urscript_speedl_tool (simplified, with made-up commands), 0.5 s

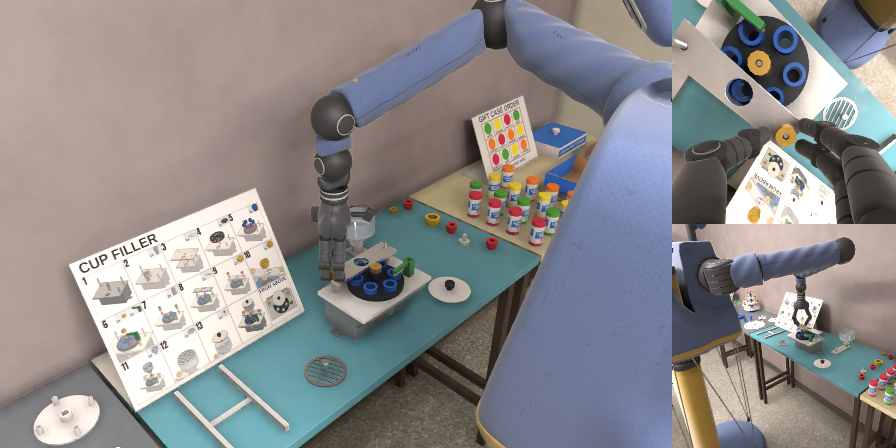R -11 790 1117, 1 100 0, -14 0 -99, 32, tips 0 -28 176, 15 27 178, -15 26 178. Base. Camera 961, -1 52 86, 100 1 0

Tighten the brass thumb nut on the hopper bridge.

speedl(in_tool([-0.004, 0.002, 0.000, 0.00, 0.00, -1.86]), a=5)
rq_move(201)
set_thumb([0.000, 0.000, 0.000])
set_index([0.000, 0.000, 0.000])
set_middle([0.000, 0.000, 0.000])
set_base([0.000, 0.000, 0.000])
